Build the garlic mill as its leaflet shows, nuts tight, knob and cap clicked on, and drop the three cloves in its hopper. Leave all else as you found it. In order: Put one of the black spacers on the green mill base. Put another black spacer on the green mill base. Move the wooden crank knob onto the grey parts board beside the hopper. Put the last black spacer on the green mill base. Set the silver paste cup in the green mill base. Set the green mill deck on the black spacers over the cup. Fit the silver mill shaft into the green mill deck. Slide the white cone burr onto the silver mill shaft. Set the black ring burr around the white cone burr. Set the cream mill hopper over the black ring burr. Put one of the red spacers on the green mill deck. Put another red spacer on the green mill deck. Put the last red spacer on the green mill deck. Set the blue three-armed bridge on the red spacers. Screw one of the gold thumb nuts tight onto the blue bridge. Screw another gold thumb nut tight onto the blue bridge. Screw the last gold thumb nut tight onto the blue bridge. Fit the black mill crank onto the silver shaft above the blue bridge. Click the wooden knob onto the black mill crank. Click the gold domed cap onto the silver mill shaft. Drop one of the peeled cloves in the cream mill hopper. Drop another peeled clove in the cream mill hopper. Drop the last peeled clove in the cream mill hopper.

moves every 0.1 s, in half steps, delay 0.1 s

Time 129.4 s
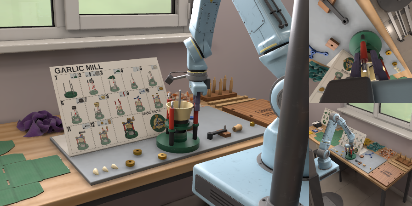C517 R535584527502600500503500400022e543466482

R497434507500492500500
R495430515500482500508
R493452532500468500500
R489480554500454500500
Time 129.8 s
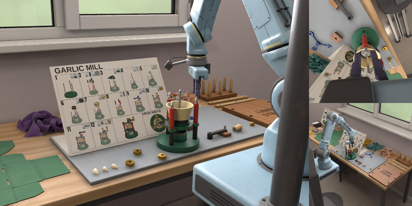C517 R534570529501600501513501401025e548461475

R485518571498444500500
R485544579498438500500
R484556585500438500500
R484558585500438500500e501558590
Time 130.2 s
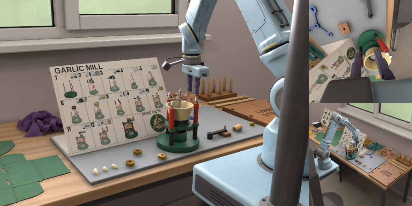C517 R531575545501600500553499415030e547466486

R482560586500436502500e505564589
R484560585500436502500e506568583
R482562586500434500500
R484562585500436500500
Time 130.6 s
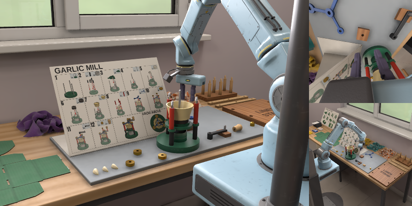C517 R528588564501600500586499450030e548480505

R484560584500438502500
R484558584500438502500
R485556579500442500500
R486550569500448500500
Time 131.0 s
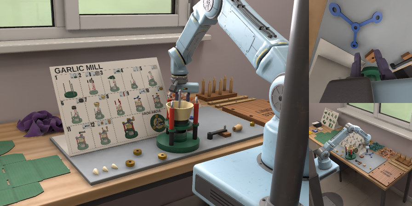C517 R524601582500600500600500495030e550498521

R490538545502466500500
R495526524502482502500
R495514507
R498504502500498500500
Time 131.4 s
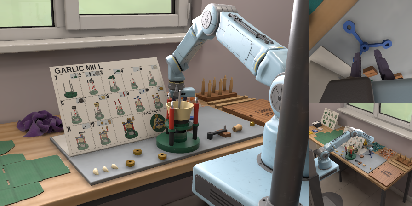C517 R523609590500600500599500517030e550512528

hold
hold
hold
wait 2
R500514500
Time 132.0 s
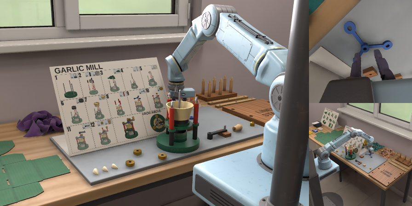C517 R522609590500600500598500517030e550513529

R498526502
R498528502
R500522500
R502512500
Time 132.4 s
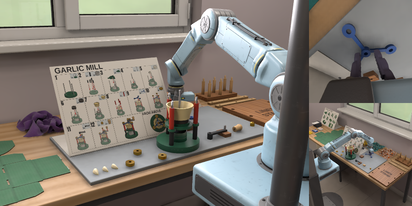C517 R522613591500600500598500517030e550516530

R502506502
R502500502
hold
R500500500500500500485
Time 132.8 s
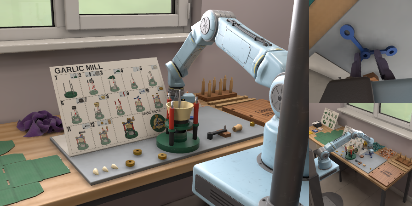C517 R523615591500600500598500517030e550517530

hold
hold
R500500500
hold
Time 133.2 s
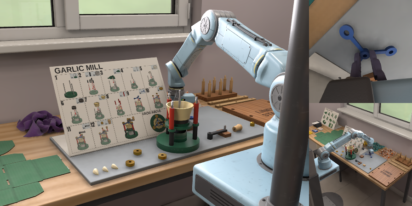C517 R523615591501600500599499517020e550517530

R500500500500500500492
hold
hold
R500478500
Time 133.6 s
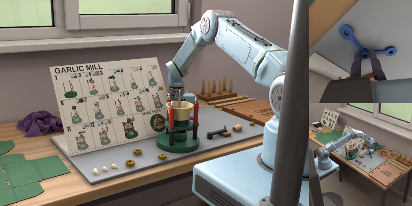C517 R523615591501600500599499517020e550517530

R500452500
R500420500
R500402498
R499392494
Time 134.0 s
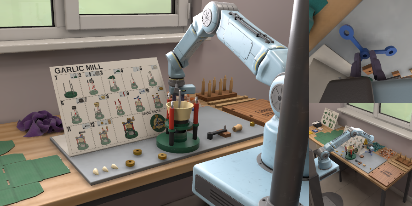C517 R523602591500600500599500517020e551510528

R498394484
R495406460
R494420436
R494438415500500500500
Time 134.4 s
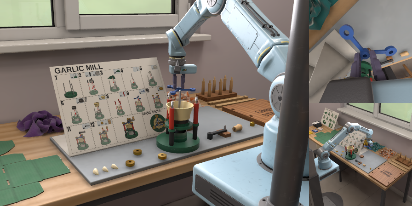C517 R522581584500600500599500517020e552495520

R493454403
R492462397
R491464393
R491466395
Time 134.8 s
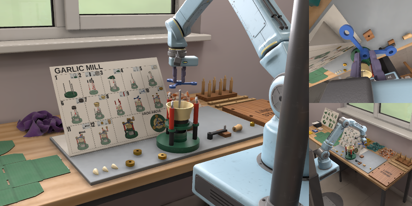C517 R520570564500600500599500517020e553477505

R491466395
R491464393500502500500
R492466397
R493476413
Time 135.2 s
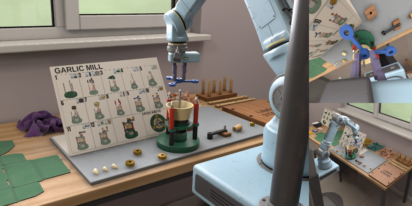C517 R519563541500600501599500516020e555464489

R495488431
R497508458
R498522480
R499518496
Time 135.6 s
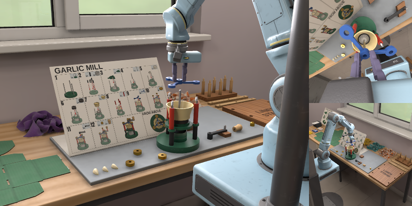C517 R518562528500600501599500516020e557459479

R500506500
hold
hold
hold
hold
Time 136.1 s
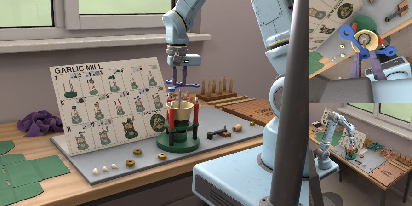C517 R518564527500600500599500516020e556459480

hold
R504500489
R505504476500498500500
R505510478
R502514491
